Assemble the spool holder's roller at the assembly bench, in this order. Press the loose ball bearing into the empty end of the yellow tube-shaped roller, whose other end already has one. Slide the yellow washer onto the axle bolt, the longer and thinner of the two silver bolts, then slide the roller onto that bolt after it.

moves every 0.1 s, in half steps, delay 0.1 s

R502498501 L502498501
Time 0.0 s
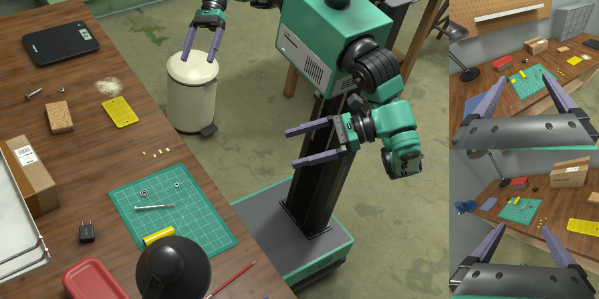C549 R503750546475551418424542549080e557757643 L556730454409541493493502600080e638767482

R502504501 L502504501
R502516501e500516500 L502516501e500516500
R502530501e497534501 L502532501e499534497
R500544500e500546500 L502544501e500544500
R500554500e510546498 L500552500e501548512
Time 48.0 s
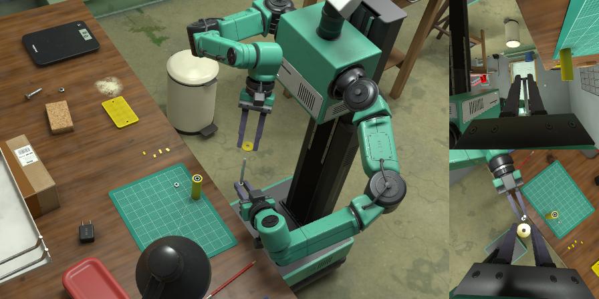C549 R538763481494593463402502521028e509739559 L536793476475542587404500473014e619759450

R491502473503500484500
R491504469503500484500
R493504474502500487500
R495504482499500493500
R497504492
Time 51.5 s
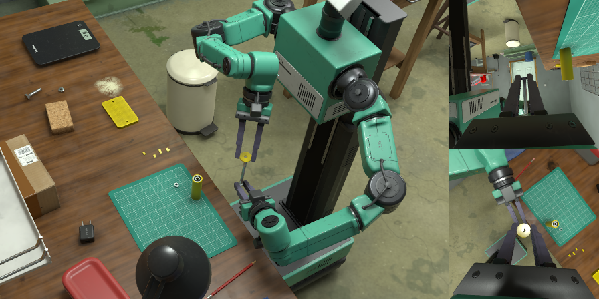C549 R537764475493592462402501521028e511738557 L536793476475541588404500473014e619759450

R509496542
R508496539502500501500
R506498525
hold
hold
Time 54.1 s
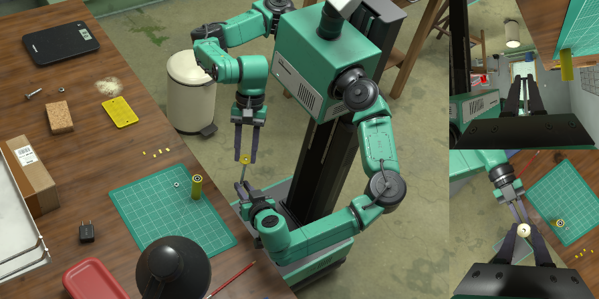C549 R536766473503594465403510521028e512740556 L536793476475542587404500473014e619759450

R503500508
R503500504
R505500498
R505500503
R503500508
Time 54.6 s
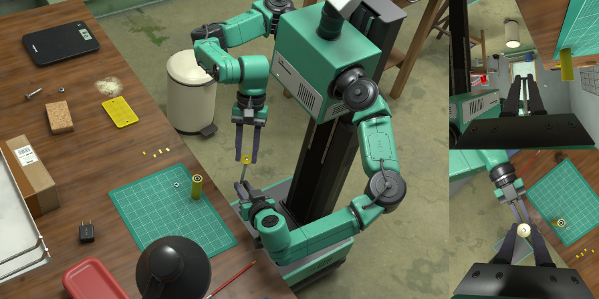C549 R537766473503594466403511521028e512740555 L536793476475542587404500473014e619759450

R502500505
R502498501501500498500
hold
R502498505499500502500
R500500504497500507500
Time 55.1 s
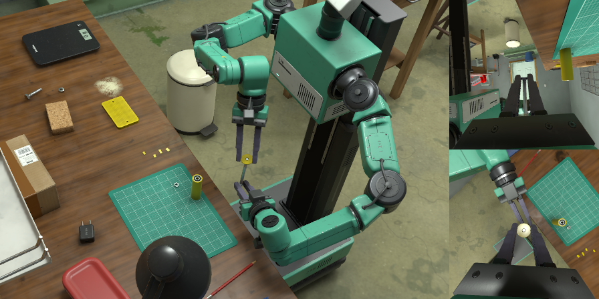C549 R537766473503594466403511521028e512740555 L536793476475541588404500473014e619759450

R498500504496500513500
R497500501496500518500
R497500501496500518500
R499500502497500512500
hold
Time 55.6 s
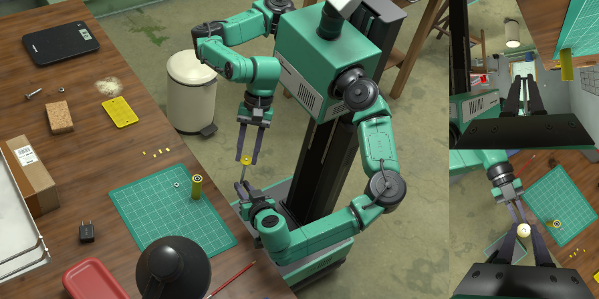C549 R537767473491592463402499521028e512738556 L536793476475542587404500473014e619759450

hold
hold
hold
R501512503
R501528503
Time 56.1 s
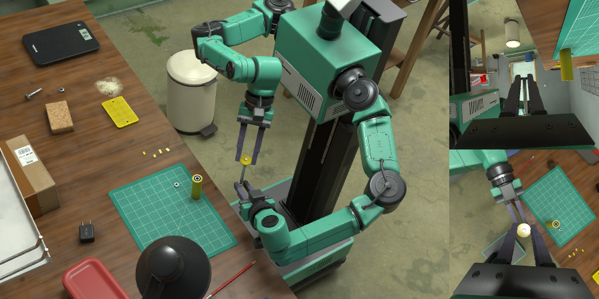C549 R537768473490592462402498521028e512739556 L536793476475542588404500473014e619759450

R500540504
R500544504e498534504
R498546504e497532505
R501546503
R501538503 L501498503
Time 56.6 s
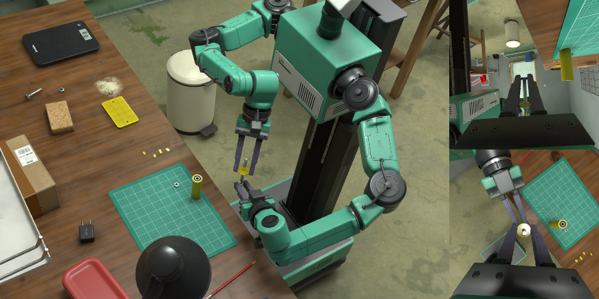C549 R536780473490592462402498521028e511746557 L536793476475542587404500473014e619759450

R501528503500500500518
R500516504
hold
hold
R501498503
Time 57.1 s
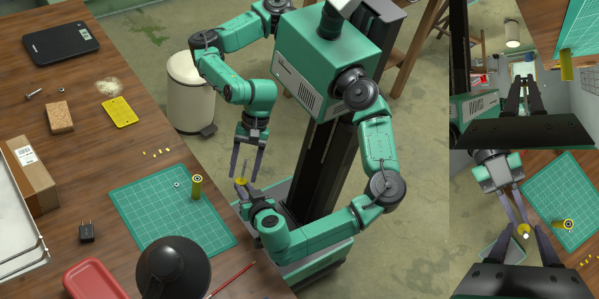C549 R536784474490592463402498521046e510748558 L536793476475542587404500473014e619759450

hold
hold
R502480505
R502460510
R504434515
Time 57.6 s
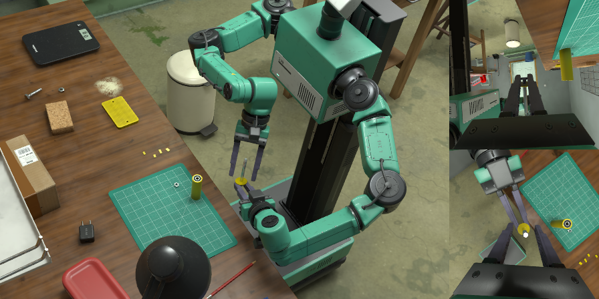C549 R537780474490592462402498521046e510746558 L536793476475542588404500473014e619759450

R503416517
R496406518498502499500
R481412515498506499500
R446442505495512502500
R413476496492516503500
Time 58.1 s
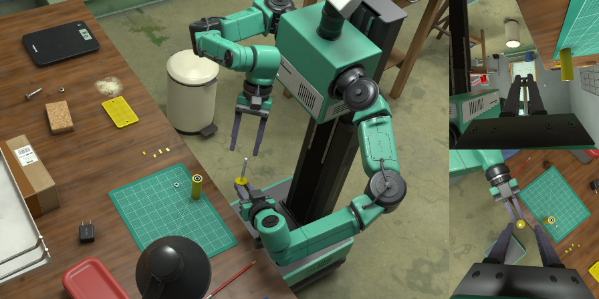C549 R532760477489591461403499525046e510736559 L536793476475542588404500473014e619759450

R395494491490520502500
R398504490490520502500
R419530494492518503500
R446560496495512502503
R473580500e490554520
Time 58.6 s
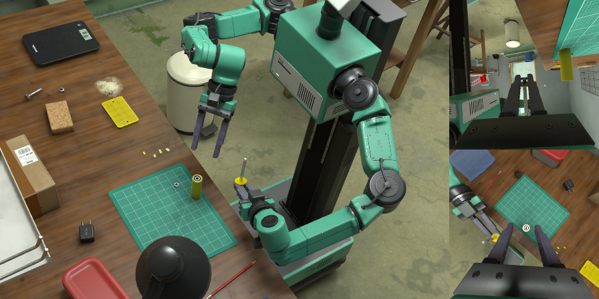C549 R509764474481589457408500540046e506737564 L536793476475542587404500473014e619759450

R492584503497502501500
R501568503
R503546504
R503520504
hold
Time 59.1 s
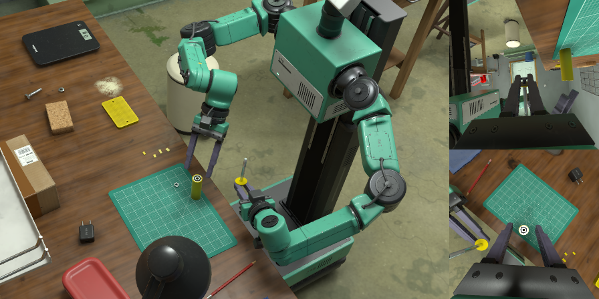C549 R507781474480588456409500541049e505749568 L536793476475542587404500473014e618758450

R501500503
hold
R501498503
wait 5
R500498504
hold
hold
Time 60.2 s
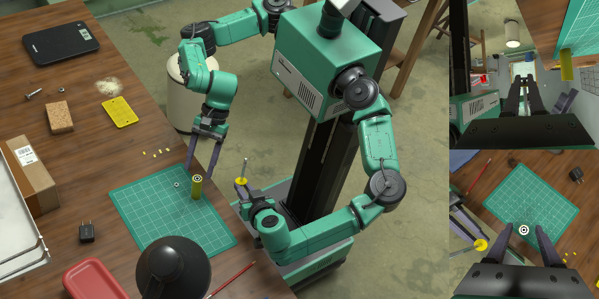C549 R507781474480588456409500541049e505749568 L536793476475542587404500473014e618758450

hold
R501512503500500500497
R500528504500500500494
R500540504
R500542504
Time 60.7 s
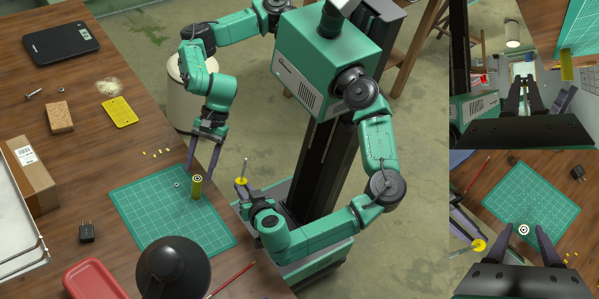C549 R507785474481588457409500541044e505750569 L536793476475542587404500473014e618758450

R501538503
R503528504
hold
R501502503
hold
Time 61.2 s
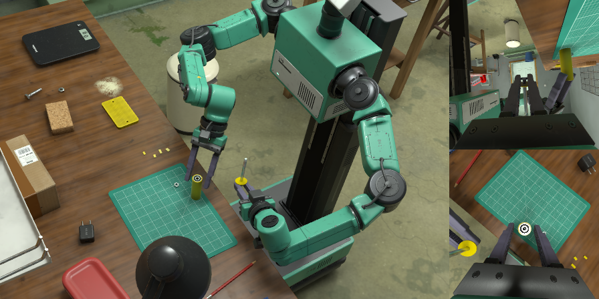C549 R507793474481588457409500541043e505754570 L536793476475542587404500473014e618758450

hold
hold
R500498504500500500460
R501498503500500500460
R501498503500500500460
hold
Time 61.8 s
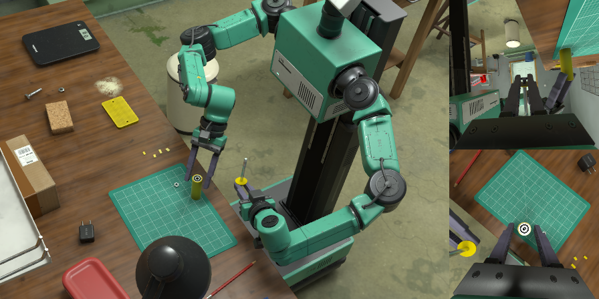C549 R507793474481588457409500541026e505754570 L536793476475542587404500473014e618758450

R501498503500500500490
R501498503500500500490
R501498503500500500490
hold
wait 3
R501480503
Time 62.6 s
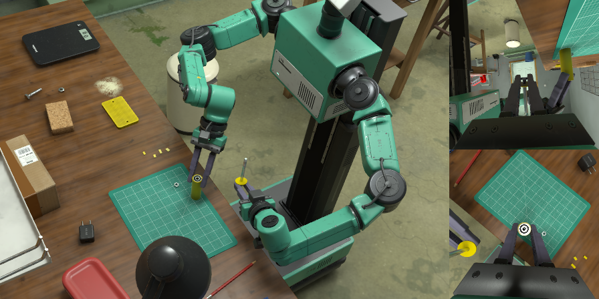C549 R507793474481588457409500541026e505754570 L536793476475542587404500473014e618758450

R501458503
R501432503
R503414504
R511404505499498502500
R521402508499496502500
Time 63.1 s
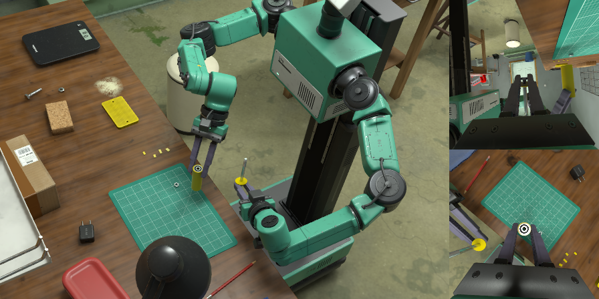C549 R507780474481588457409500541026e505748568 L536793476475542588404500473014e618758450

R541408511498492499500
R559418515501490498500
R575434519501486498500
R588446520500484500500
R587456522500484500500
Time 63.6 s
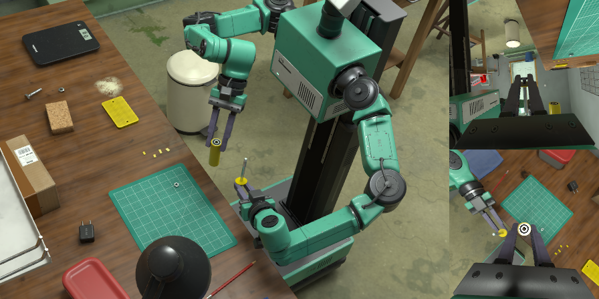C549 R520758477484588455406500533026e506737565 L536793476475542588404500473014e618758450

R579460521501486498500
R559470515501488498500
R541480511501492498500
R521490508
hold
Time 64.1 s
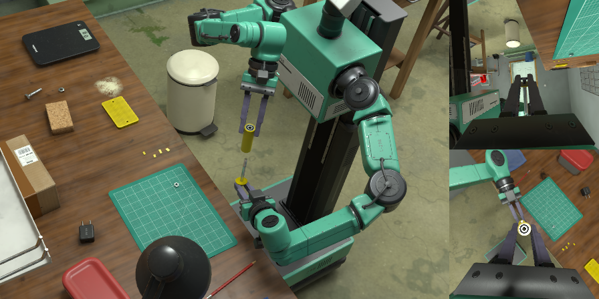C549 R538749481490588454402501522026e509732560 L536793476475542587404500473014e618759450

hold
hold
hold
hold
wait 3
R495498496500500496500
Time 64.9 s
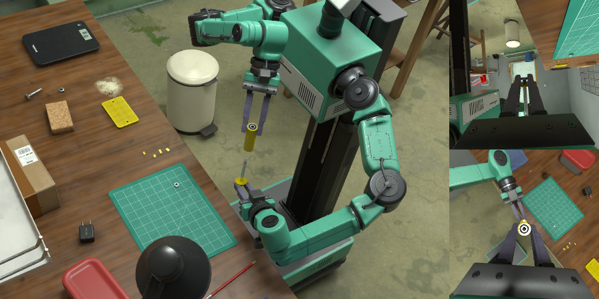C549 R538749481490588454402501522026e509732560 L536793476475542587404500473014e618759450

R491500487500500491500
R485502480502500487500
R483504476503500486500
R486504478502500487500
R493504483
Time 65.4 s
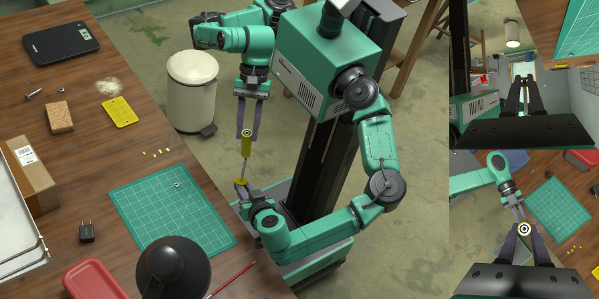C549 R535750476500590456403510522026e510733559 L536793476475542587404500473014e618759450

R498504495
R502504501500500500500
R501504503
R501504503
hold
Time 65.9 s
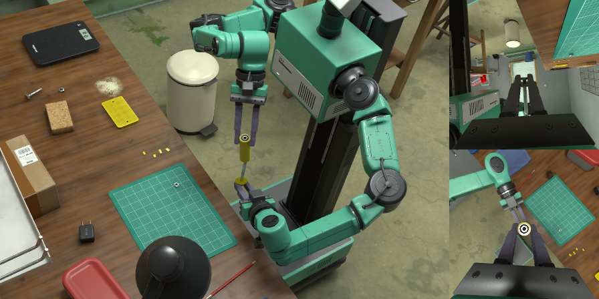C549 R534751474501590456403512522026e511734558 L536793476475542587404500473014e618758450

R505500504
hold
R505498504
R504498506
R503500508
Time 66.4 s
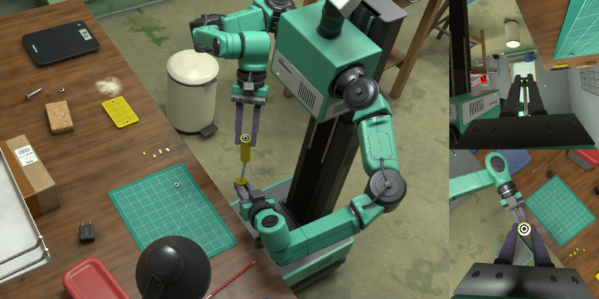C549 R535752474501590456403512522026e510734558 L536793476475542587404500473014e618758450

R503500504
R504498500
R505498503
R505498509
R504498506
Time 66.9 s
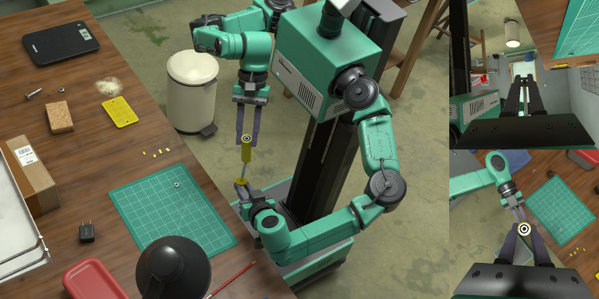C549 R536752474500590456403511522026e511734558 L536793476475541588404499473014e618759450

R504498500
R504500502
hold
R504500506497500505500
R505500504497500512500
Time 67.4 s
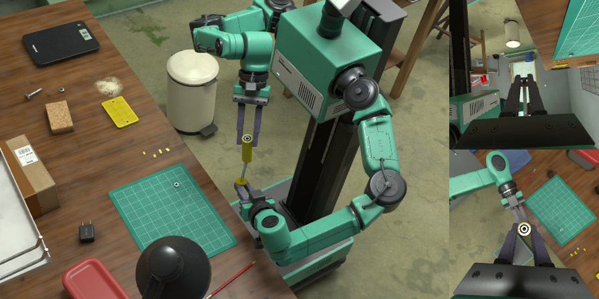C549 R536752475499590456403510522026e510734558 L536793476475542587404499473014e619758450

R506502505495500515500
R506502505494500517500
R503502504497500512500
hold
hold
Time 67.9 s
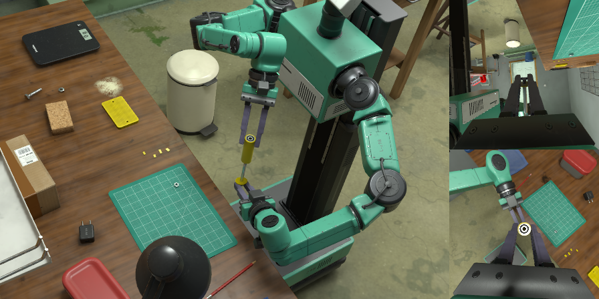C549 R537753475490588453402500522026e510733558 L536793476475542588404500473014e618759450

hold
R501512503499500502500
R501526503
R501534503
R501540503
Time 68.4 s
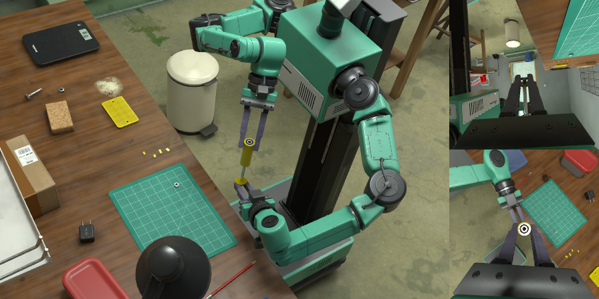C549 R537756475489588453402500522026e510734559 L536793476475542588404500473014e618759450

R501542503
R498542504
R500536504
R501528503
R501514503
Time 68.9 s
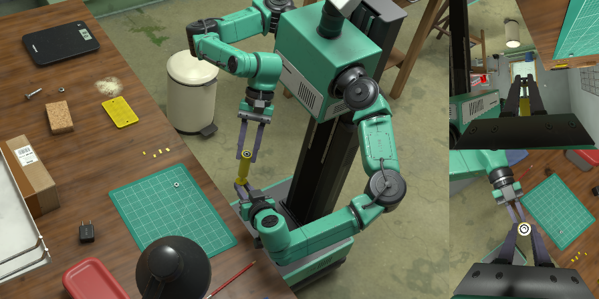C549 R537767475489587453402500522026e508740561 L536793476475542587404500473014e618759450

hold
hold
hold
hold
hold
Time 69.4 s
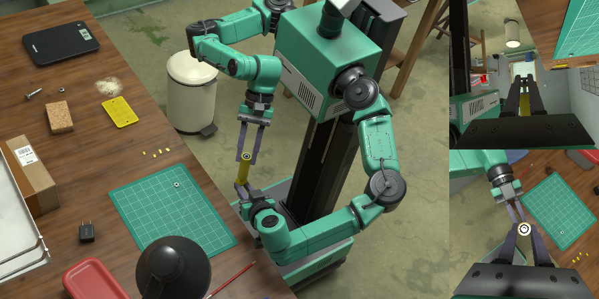C549 R537769475489587453402500522026e508741561 L536793476475542587404500473014e618758450

hold
R502500505
R502504505497500501500
hold
R501502503
R501500503501500503500
R503502504
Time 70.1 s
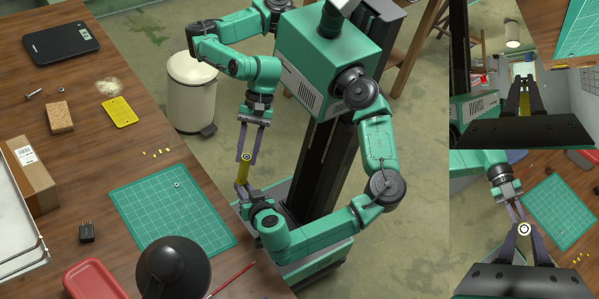C549 R537770475489587452402499522026e508742561 L536793476475542587404500473014e618759450

R502502505497500501500
R499502506496500500500
R497500505497500496500
R498500504500500496500
R500502500504500497500
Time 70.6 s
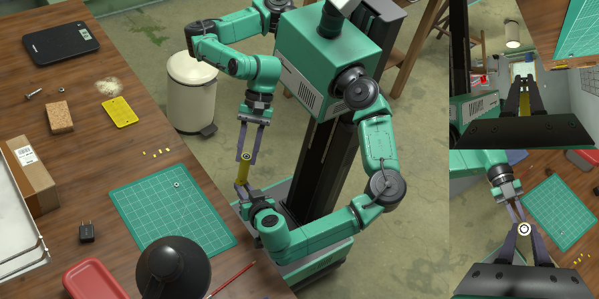C549 R537770475489586450402501522026e507742563 L536793476475542587404500473014e618758450

R501502498505500498500
R502502501506500501500
R504502502503500504500
R505502504500500504500
R504500506497500505500
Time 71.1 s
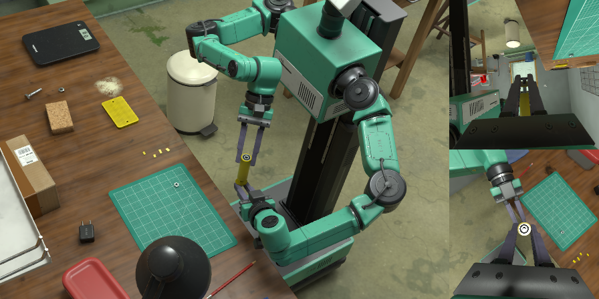C549 R537770475488587453402499522026e508741561 L536793476475542587404500473014e618759450

R502502505495500502500
R500502504495500497500
R498502504498500495500
R499502502502500496500
hold
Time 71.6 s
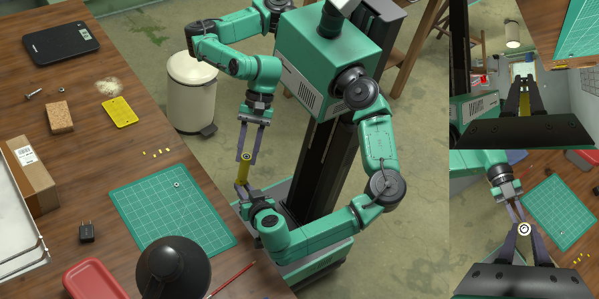C549 R537770475489586450402500522026e507742562 L536793476475542587404500473014e618758450

R502502501502500501500
hold
hold
hold
R500496504499500497500
R500492504
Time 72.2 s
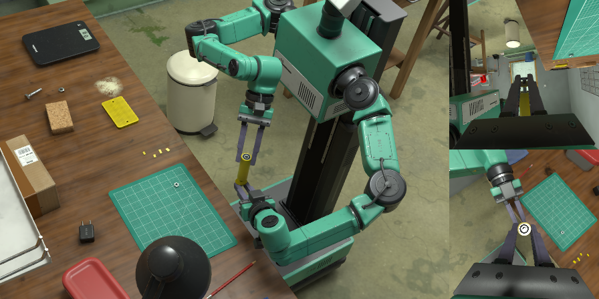C549 R537770475489587451402499522026e508742562 L536793476475542587404500473014e618759450

R500492504498500499500
R501494503498500499500
hold
hold
hold
R500500504
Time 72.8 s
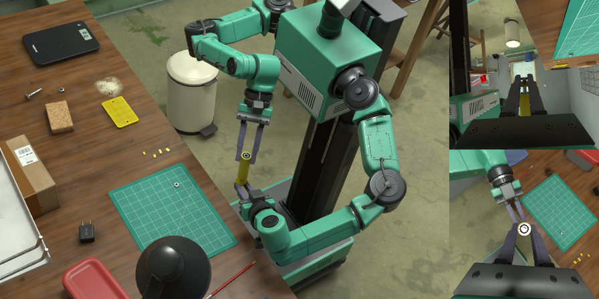C549 R537769475490586450402501522026e507742562 L536793476475542587404500473014e618758450

R500504504498500499500
hold
R501502503
R503500504497500501500
hold
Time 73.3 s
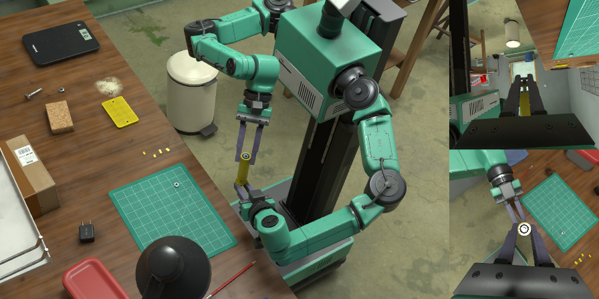C549 R537770475490586449402501522026e507743563 L536793476475542587404500473014e618759450

R500500504
R498500504499498497500
R499500502
R499498502503500499500
R502498501
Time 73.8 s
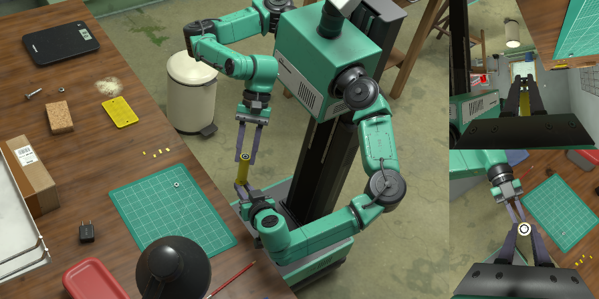C549 R536770475491586450402502521026e507743563 L536793476475542588404500473014e618759450

R504500502502500501500
R504498502501500503500
R503498504498500504500
R502498505
R502498505496500500500
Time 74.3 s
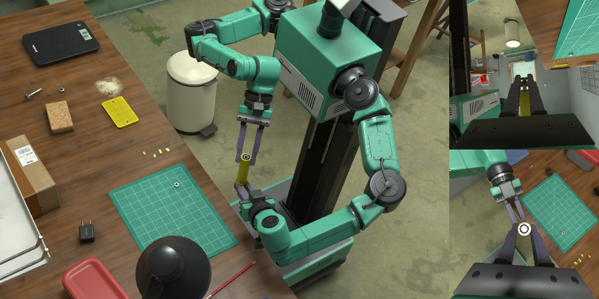C549 R537770475489586450402500521026e507743563 L536793476475542587404499473014e618759450

R500498504498500499500
R499498502501500498500
hold
hold
hold
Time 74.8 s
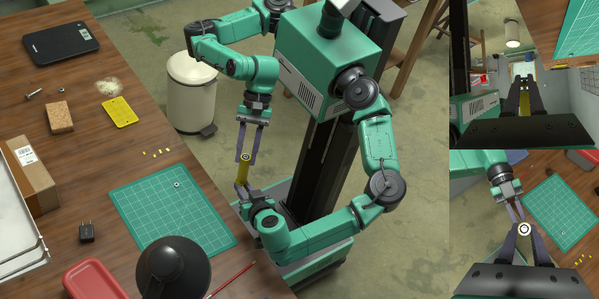C549 R537770475490586450402501521026e507743563 L536793476475541588404500473014e618759450

hold
R501506503
R501512503
R501508503
hold
hold
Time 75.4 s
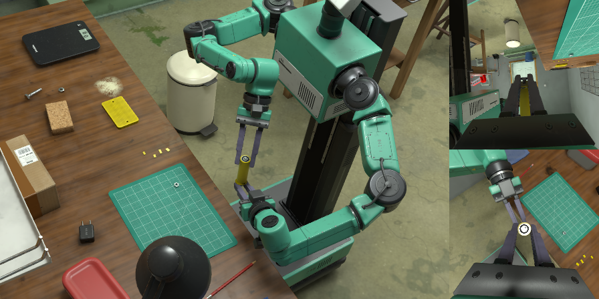C549 R537772475490586449402501522026e507744563 L536793476475542588404500473014e618759450

hold
R501500503500500500510
R501500503500500500509
hold
hold
R501494503
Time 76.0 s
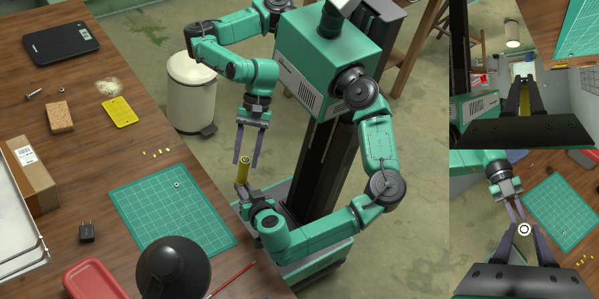C549 R537772475490586450402501522035e507744563 L536793476475542587404500473014e618759450

R500482504
R500470504
R501468503
R502472501
R502482501
